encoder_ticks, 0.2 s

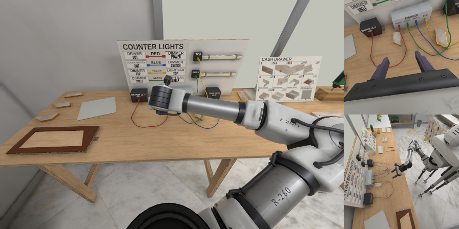R joints 72 107 -73 136 -112 73 76, 718 -2 165, 74 -2 -67, -3 -100 -1, 70. Torso joints 532. Base. Head -4 41. Camera 254 -6 512, 75 -5 -66, -7 -100 0
2868,3269,1213,3595,769,2874,2916,70,532,0,0,2048,2002,2514

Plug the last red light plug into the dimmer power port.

done
